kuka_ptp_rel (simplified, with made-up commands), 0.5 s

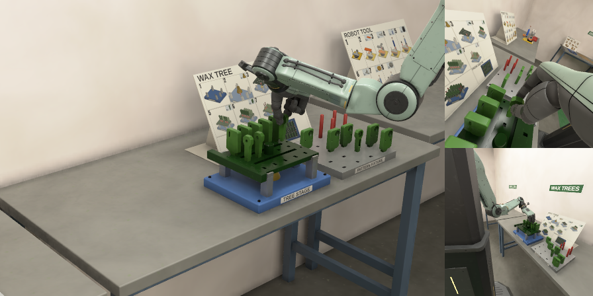R joints 41 18 85 -47 -105 106, 358 -456 174, 0 -27 -96, -90 -43 12, 0, tips 20 43 148, 23 65 149, 8 54 76, -13 52 67. Torso joints 824. Base. Camera 1071 1332 863, -26 -89 -38, -96 28 2

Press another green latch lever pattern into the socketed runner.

PTP_REL {A1 -1.39, A2 1.42, A3 -4.59, A4 0.67, A5 -0.23, A6 4.76}
SET_thumb({thumb_x 1.5, thumb_y 1.1, thumb_z -0.7})
